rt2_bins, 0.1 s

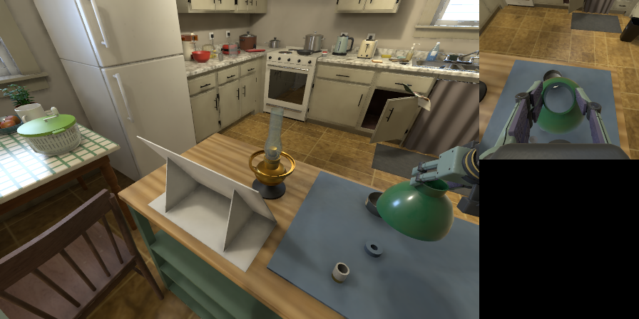R 771 -186 1046, 66 3 -75, 4 -100 0, 57. Base. Head 29 35. Camera 233 42 1364, 72 39 -58, 48 -88 0

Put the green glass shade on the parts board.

0 127 113 116 128 128 124 154 128 128 128 128 128
